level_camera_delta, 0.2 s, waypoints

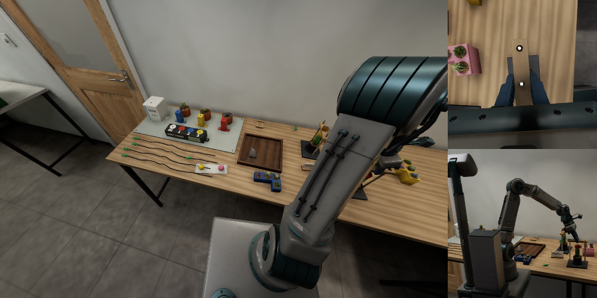R 600 501 320, 42 91 -6, -15 0 -99, 23. Base. Camera 682, 0 77 64, 100 0 0

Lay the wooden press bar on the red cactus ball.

R499513500500500500495 B500500500
